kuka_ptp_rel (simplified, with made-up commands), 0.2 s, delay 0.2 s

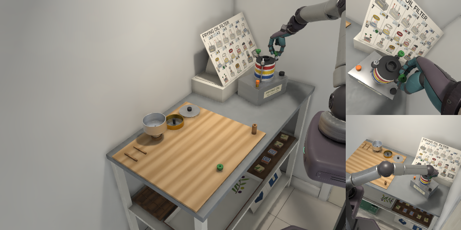R joints 83 55 24 60 7 40 -49, 356 -613 1109, -3 1 -100, 87 -49 -2, 22, tips 15 28 124, 24 65 125, 6 65 126, -10 40 66, -22 39 60. Torso joints 834. Base. Camera 198 854 1769, 39 -71 -59, -90 -42 -8

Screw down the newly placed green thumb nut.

PTP_REL {A1 -6.83, A2 -6.90, A3 -11.47, A4 9.68, A5 0.34, A6 -14.19, A7 22.12}
GRIP(4.7)
SET_thumb({thumb_x 0.8, thumb_y 11.1, thumb_z -2.7})
SET_index({index_x -0.9, index_y 0.1, index_z -0.8})
SET_middle({middle_x 0.0, middle_y -7.8, middle_z -1.8})
SET_ring({ring_x 0.0, ring_y 1.0, ring_z -2.1})
SET_little({little_x 0.8, little_y 1.0, little_z -2.1})
